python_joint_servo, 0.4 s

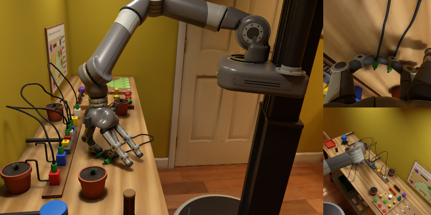R joints 3 73 52 94 132 -61 106, 513 327 5, -8 2 -100, -96 25 9, 6, tips 0 -18 158, 30 124 157, 0 12 160, -30 123 158. Torso joints 832. Camera 190 1060 481, 17 -92 -35, -98 -20 6
arm.servo_j([0.048, 1.268, 0.907, 1.641, 2.297, -1.069, 1.849])
arm.gripper.move(0.006)
arm.move_thumb(0.000, -0.018, 0.158)
arm.move_index(0.030, 0.124, 0.157)
arm.move_middle(0.000, 0.012, 0.160)
arm.move_ring(-0.030, 0.123, 0.158)
torso.move(0.832)

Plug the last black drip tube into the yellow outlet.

arm.servo_j([0.048, 1.265, 0.909, 1.642, 2.300, -1.071, 1.848])
arm.gripper.move(0.000)
arm.move_thumb(0.000, -0.015, 0.156)
arm.move_index(0.030, 0.114, 0.166)
arm.move_middle(0.000, 0.007, 0.157)
arm.move_ring(-0.030, 0.116, 0.164)
